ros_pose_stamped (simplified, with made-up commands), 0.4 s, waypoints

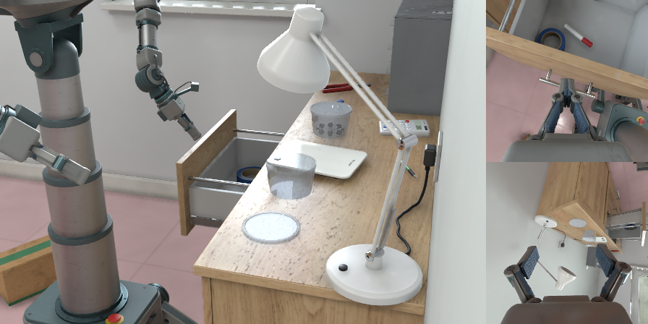R 317 -425 459, 57 48 -67, -76 62 -20, 96. L 155 421 184, 55 17 -82, 28 -96 -1, 0. Camera 833 -1141 848, -29 86 -41, 95 31 -2
right_pose: {position: {x: 0.3166, y: -0.4250, z: 0.4589}, orientation: {x: -0.428, y: 0.807, z: 0.086, w: 0.398}}
right_gripper: {position: 0.0960}
left_pose: {position: {x: 0.1549, y: 0.4213, z: 0.1844}, orientation: {x: -0.944, y: -0.132, z: -0.299, w: 0.046}}
left_gripper: {position: 0.0000}

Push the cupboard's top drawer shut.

right_pose: {position: {x: 0.3175, y: -0.4258, z: 0.4584}, orientation: {x: -0.428, y: 0.807, z: 0.086, w: 0.398}}
left_pose: {position: {x: 0.1568, y: 0.4219, z: 0.1764}, orientation: {x: -0.945, y: -0.131, z: -0.297, w: 0.046}}
